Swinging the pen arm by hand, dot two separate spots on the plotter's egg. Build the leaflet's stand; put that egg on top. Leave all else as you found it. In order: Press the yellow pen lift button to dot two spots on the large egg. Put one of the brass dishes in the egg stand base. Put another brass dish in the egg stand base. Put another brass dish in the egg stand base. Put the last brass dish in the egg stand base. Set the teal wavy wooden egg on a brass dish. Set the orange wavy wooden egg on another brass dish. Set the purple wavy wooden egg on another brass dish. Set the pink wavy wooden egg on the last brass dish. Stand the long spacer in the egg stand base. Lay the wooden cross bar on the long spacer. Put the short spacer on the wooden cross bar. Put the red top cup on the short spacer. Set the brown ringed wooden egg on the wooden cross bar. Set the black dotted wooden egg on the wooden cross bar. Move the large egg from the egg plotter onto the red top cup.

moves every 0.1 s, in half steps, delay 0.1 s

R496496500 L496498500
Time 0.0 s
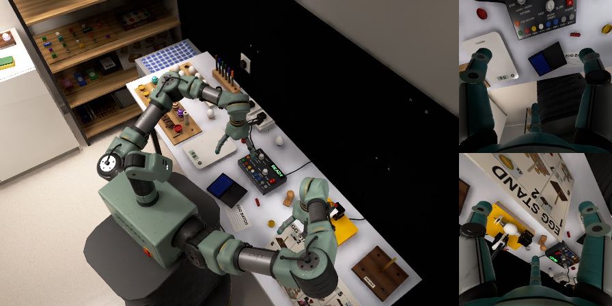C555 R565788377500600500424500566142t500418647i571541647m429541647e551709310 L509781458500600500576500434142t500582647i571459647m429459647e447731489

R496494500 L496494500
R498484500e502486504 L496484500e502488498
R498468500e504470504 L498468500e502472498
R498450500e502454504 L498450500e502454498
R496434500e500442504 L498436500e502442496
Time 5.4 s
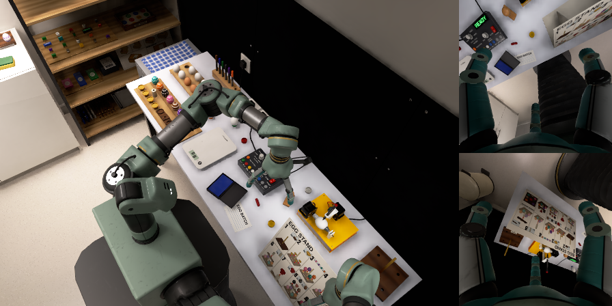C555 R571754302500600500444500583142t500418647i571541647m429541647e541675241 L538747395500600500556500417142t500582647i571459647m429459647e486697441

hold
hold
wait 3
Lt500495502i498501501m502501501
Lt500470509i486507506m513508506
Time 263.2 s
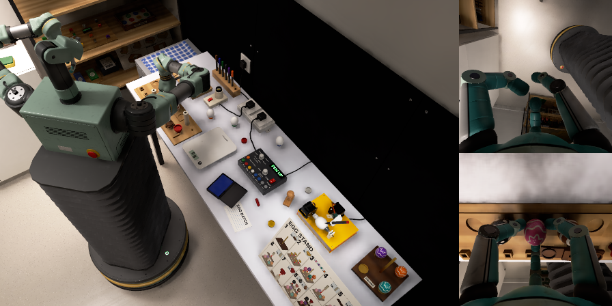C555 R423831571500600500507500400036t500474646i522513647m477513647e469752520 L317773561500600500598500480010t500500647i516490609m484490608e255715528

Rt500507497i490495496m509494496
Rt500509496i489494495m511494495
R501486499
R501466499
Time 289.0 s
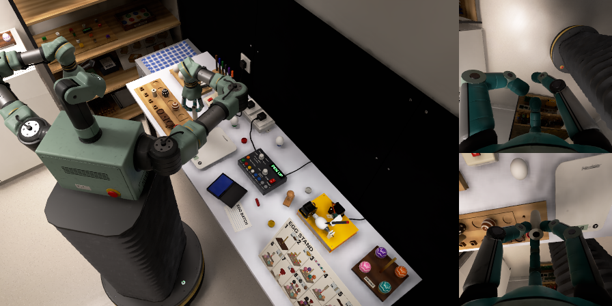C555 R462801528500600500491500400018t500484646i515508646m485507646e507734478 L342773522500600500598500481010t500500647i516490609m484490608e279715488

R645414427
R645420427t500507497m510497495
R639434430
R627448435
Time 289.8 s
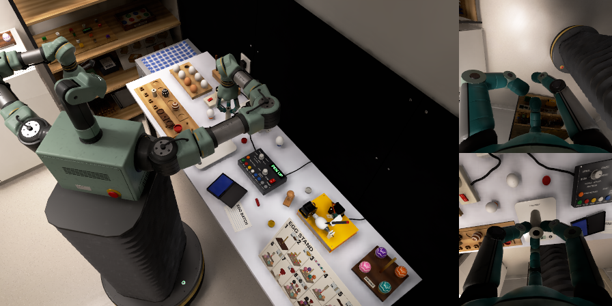C555 R501783510500600500491500400018t500484646i516509647m486507645e532721448 L342773522500600500598500481010t500500647i516490609m484490608e279715488

R507496493
hold
hold
hold
hold
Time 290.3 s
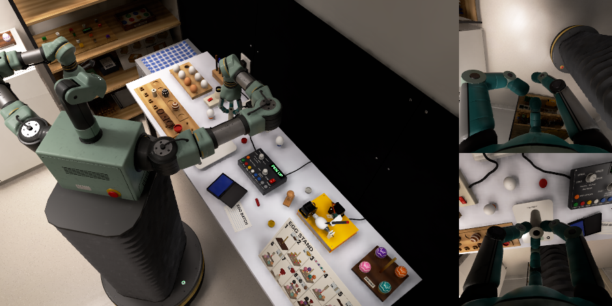C555 R502783509500600500491500400018t500484646i516509647m486508645e533721446 L342773522500600500598500481010t500500647i516490609m484490608e280715488

hold
hold
R497498500
hold
Ri487493493m509498496
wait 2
B499499500
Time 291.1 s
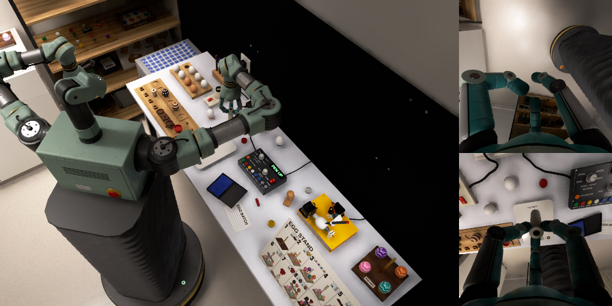C555 R502783509500600500491500400018t500484646i516509647m486508645e533721446 L342773522500600500598500481010t500500647i516490609m484490608e279715488

B495496500
B490491500
R502496493m509499497 B485485500
B480480500
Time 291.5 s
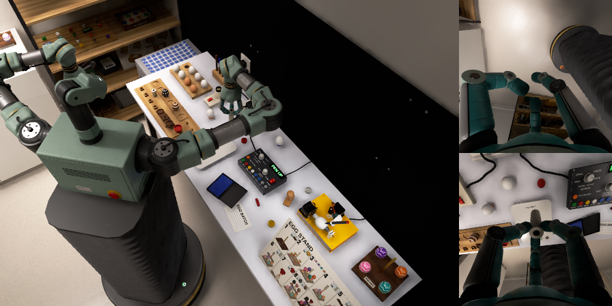C555 R503783507501600499491499400018t500484646i516509647m486508645e535721444 L343773520501600500598499481010t500500647i516490609m484490608e281715486

B475476500
B470471500
B466467500
B462463500
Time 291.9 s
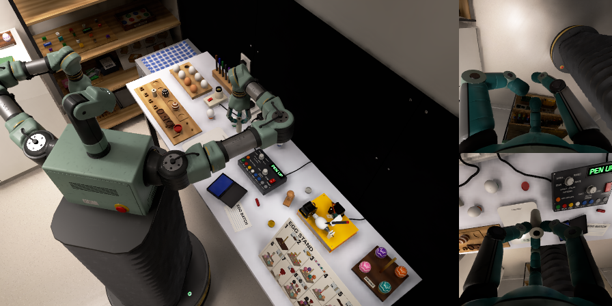C555 R512783493500600500491500400018t500484646i516509647m486508646e542721432 L352773506500600500598500481010t500500647i516490609m484490608e288715474

B458460500
B455457500
B452454500
B450452500
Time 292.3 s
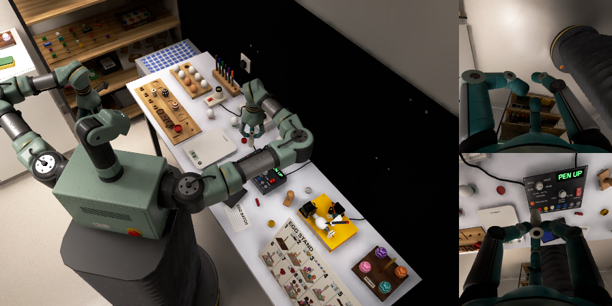C555 R526783473500600500491500400018t500484646i516509647m486508646e555721412 L365773485500600500598500481010t500500647i516490609m484490608e301715454

B448450501
B447449501
B446448500
B445448500
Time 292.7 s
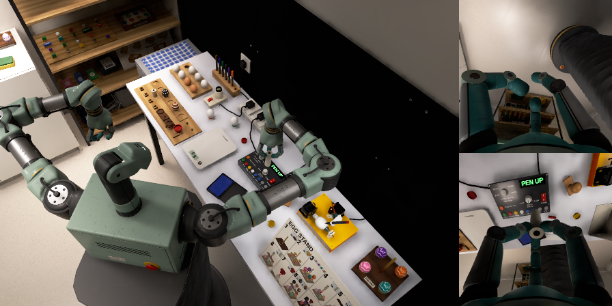C555 R543783447500600500491500400018t500484646i516509647m486508646e572721387 L382773460500600500598500481010t500500647i516490609m484490608e318715429

B446448500
B447449500
Rt501506498i487492493 B448451500
B450452500
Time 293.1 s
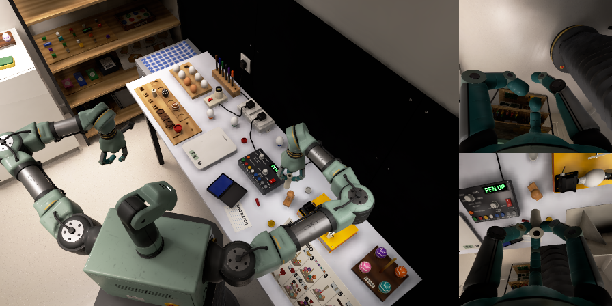C555 R560783421500600500491500400018t500484646i516509647m486508646e589721361 L400773434500600500598500481010t500500647i516490609m484490608e335715403

B453454500
B455457500
B458461500
B462464500
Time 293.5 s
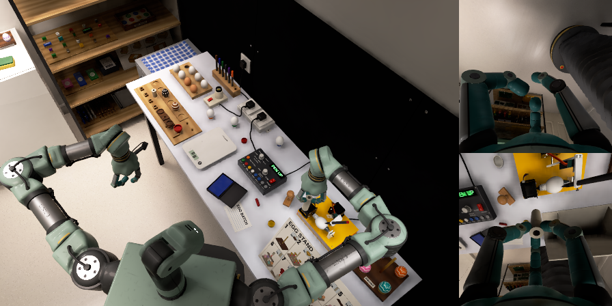C555 R575783398500600500491500400018t500484646i516509647m486508646e604721338 L415773411500600500598500481010t500500647i516490609m484490608e351715380

B467468500
B471472500
B475476500
B480481501
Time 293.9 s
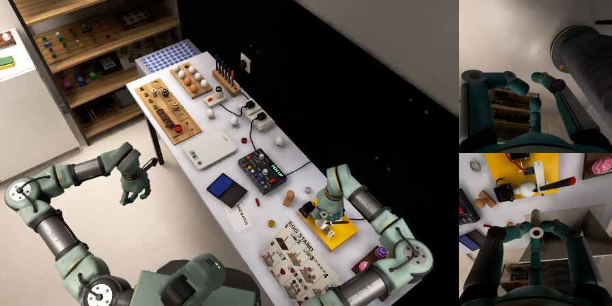C555 R585783383500600500491500400018t500484646i516509647m486508646e615721321 L425773395500600500598500481010t500500647i516490609m484490608e362715363

B486486501
B491491500
Rt501506497i486492492m509500497
hold
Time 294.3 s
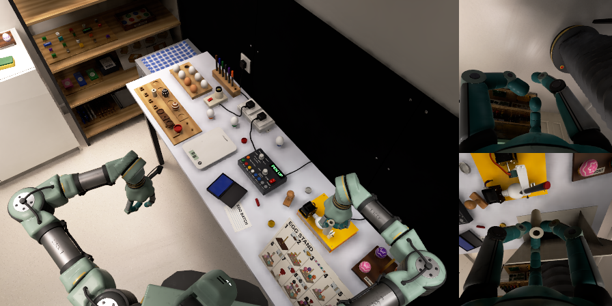C555 R590783376500600500491500400018t500484646i516509647m486508646e620721314 L429773389500600500598500481010t500500647i516490609m484490608e367715355

hold
R516492488 B500500500
R539488475
R577482457
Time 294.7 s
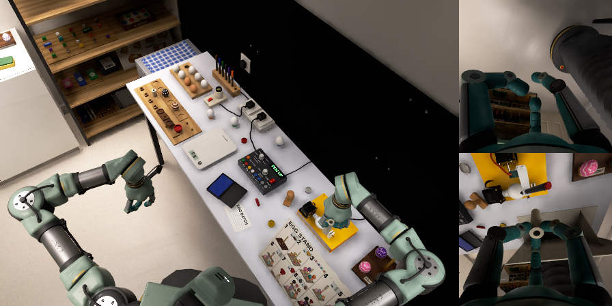C555 R590783377500600499491499400018t500484646i516509646m486509646e620721313 L428773389500600500598500481010t500500647i516490609m484490608e367715355

R606476444
R633472433
R651468425
R662466420
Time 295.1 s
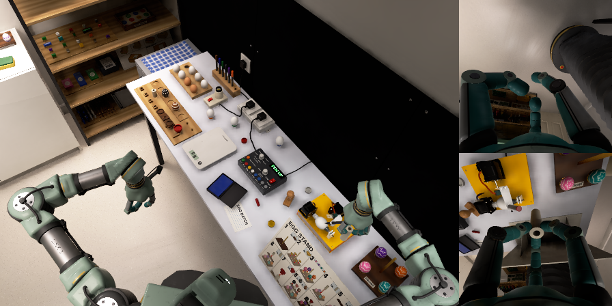C555 R606780368500600500491500400018t500484646i516509646m486509646e625720303 L429773389500600500598500481010t500500647i516490609m484490608e367715355

R664466416499502499500
R655468418
R641470426
R609486444
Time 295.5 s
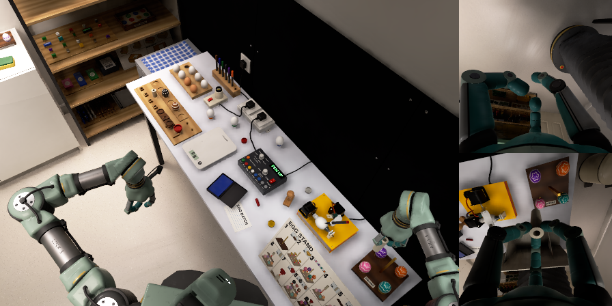C555 R631775357500600500490500400018t500484646i516509646m486509646e629719287 L429773389500600500598500481010t500500647i516490609m484490608e367715355

R574500460
R541506476
hold
hold
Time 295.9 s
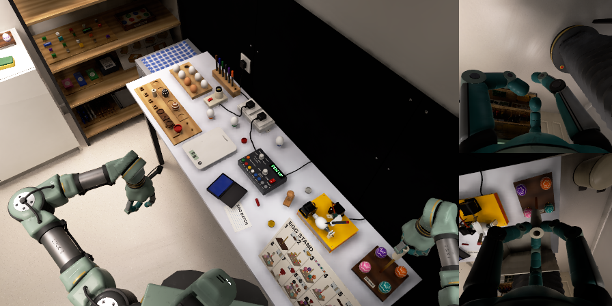C555 R643775351500600499490499400018t500484646i516509646m486509646e630720282 L429773389500600500598500481010t500500647i516490609m484490608e367715355

hold
hold
Rt501505498i486493492m509498497
hold
hold
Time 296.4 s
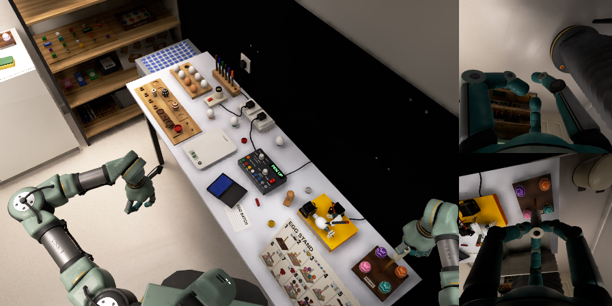C555 R644775350501600499490499400018t500484646i516509646m486509646e630720281 L429773389500600500598500481010t500500647i516490609m484490608e367715355

hold
hold
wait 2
R496498498501500501500
R496502498501500507500
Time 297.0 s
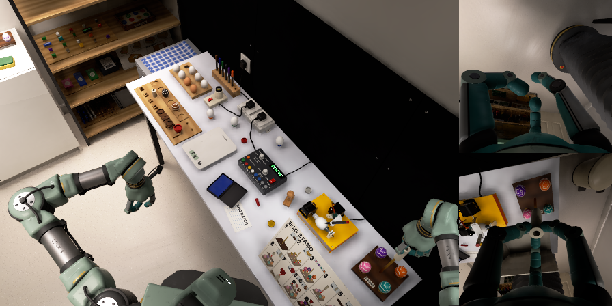C555 R644775350501600499490499400018t500484646i516509646m486509646e630720281 L429773389500600500598500481010t500500647i516490609m484490608e367715355

R497506500
R499510499501500507500
R499512499
R499512499
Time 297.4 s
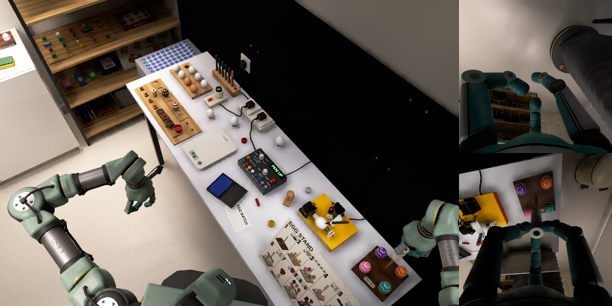C555 R643776351497600500490499400018t500484646i516509646m486509646e630720282 L429773389500600500598500481010t500500647i516490609m484490608e367715355

R497510497
R497506497
hold
hold
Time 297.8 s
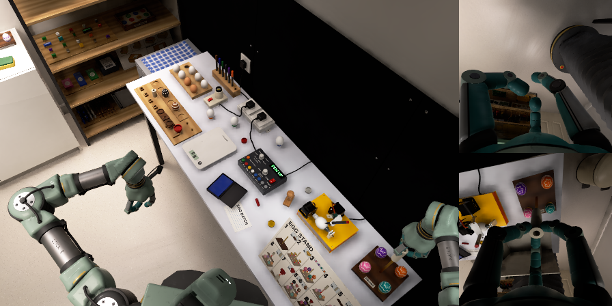C555 R643778350496600500490499400018t500484646i516509646m486509646e630721281 L429773389500600500598500481010t500500647i516490609m484490608e367715355

hold
R499516499
R499536499
R499562499
R499578499
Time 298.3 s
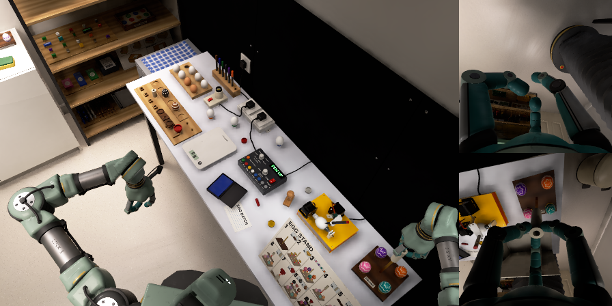C555 R643781350496600500490499400018t500484646i516509646m486509646e630722281 L429773389500600500598500481010t500500647i516490609m484490608e367715355

R497590497
R497594497
R497594497
R497594497
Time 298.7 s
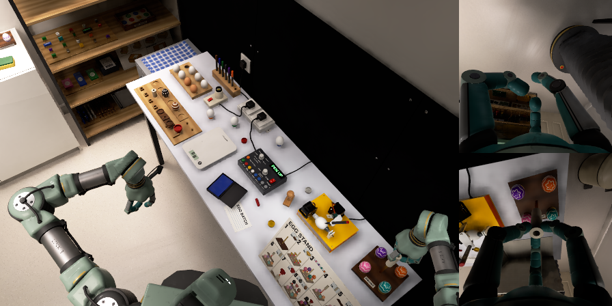C555 R644794351497600500490499400018t500484646i516509646m486509646e630725282 L429773389500600500598500481010t500500647i516490609m484490608e367715355

R499588499
R499580499e496520522
R499564499
R497546497
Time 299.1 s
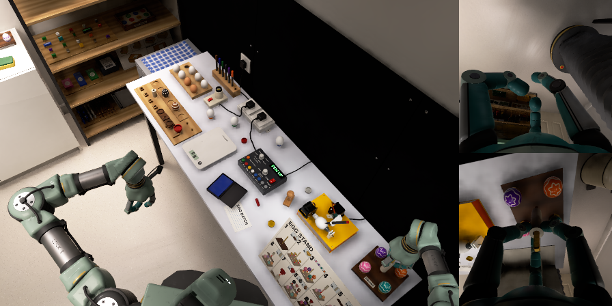C555 R644808351496600499490499400018t500484646i515509646m486509646e629729285 L429773389500600500598500481010t500500647i516490609m484490608e367715355

R497526497
Rt501505498i487492493m510499496
hold
hold
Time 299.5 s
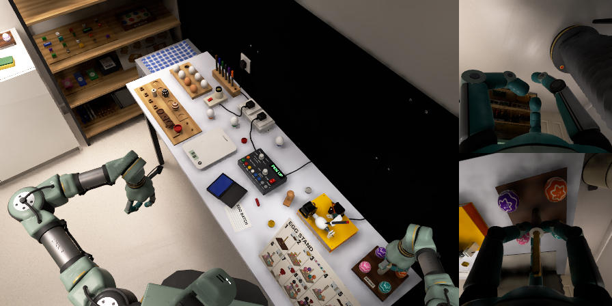C555 R644814350496600500490499400018t500484646i516509646m486509646e629731286 L429773389500600500598500481010t500500647i516490609m484490608e367715355

hold
Rt500503499i493496497m505500498
Rt500501500i499500500m500500501
Rt500498500i501501500m499501500
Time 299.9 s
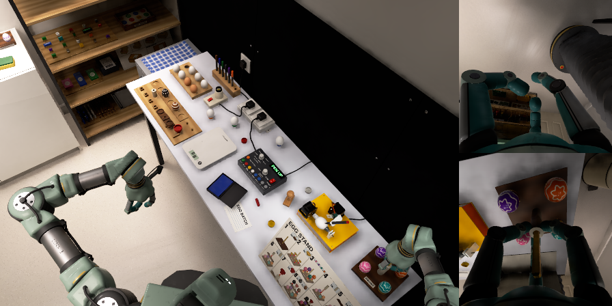C555 R644815350496600500490500400019t500484646i516509646m486509646e629731286 L429773389500600500598500481010t500500647i516490609m484490608e367715355

Rt500497500i502501500m497502500
Rt500496499i503501499m497502499
Rt500494500i504502500m495503500
Ri503502500
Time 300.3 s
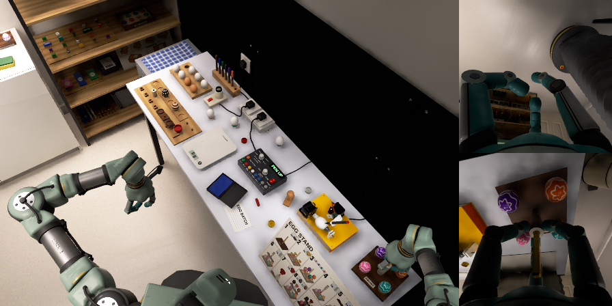C555 R644815350496600500490500400025t500480646i519510646m483510646e629731286 L429773389500600500598500481010t500500647i516490609m484490608e367715355

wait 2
Rm499500500
R499486499
R499470499
R482452492
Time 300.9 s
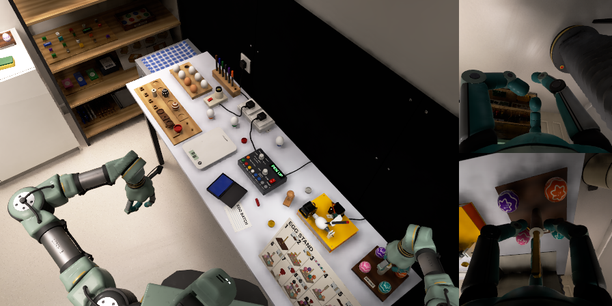C555 R644814350496600500490499400032t500476646i521512646m479512647e629731286 L429773389500600500598500481010t500500647i516490609m484490608e367715355

R453438481
R412432472
R378432470
R356434491
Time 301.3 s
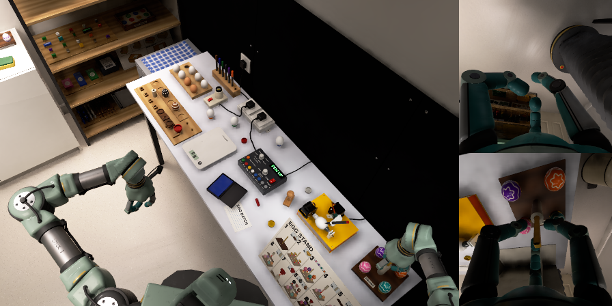C555 R638807349497600500490500400033t500476646i521512646m479512647e630728281 L429773389500600500598500481010t500500647i516490609m484490608e367715355

R349434521
R352432557
R359434583e485478608 Le503502503
R362434596e477474626
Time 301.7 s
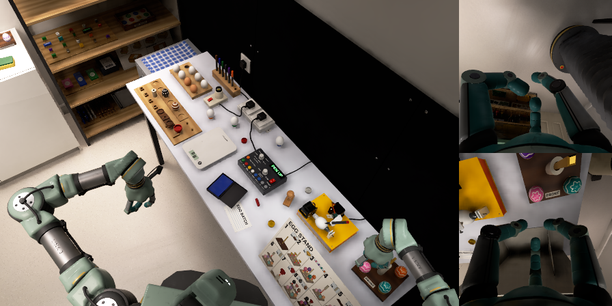C555 R617797350497600500490500400033t500476646i521512646m479512647e630726281 L429773389500600500598500481010t500500647i516490609m484490608e367715355

R364434597e467466636
R366434587e461472630
R372438573e456472621
R387446554
